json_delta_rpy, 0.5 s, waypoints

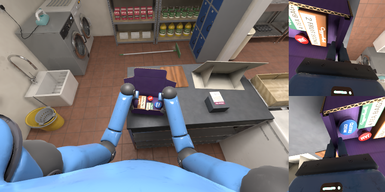R 556 -87 107, 37 0 -93, 0 100 0, 13. L 555 132 108, 37 0 -93, 0 100 0, 13. Base. Camera 101 5 837, 55 6 -84, 10 -99 0

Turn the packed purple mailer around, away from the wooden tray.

{"right": {"position": {"x": -0.3, "y": 1.4, "z": 0.8}, "rotation": {"roll": -0.1, "pitch": -0.1, "yaw": -0.1}, "grip": 0.00}, "left": {"position": {"x": -0.4, "y": 1.1, "z": 0.5}, "grip": 0.00}, "base": {"forward": 16.4, "left": -75.3, "turn_left": 7.7}}
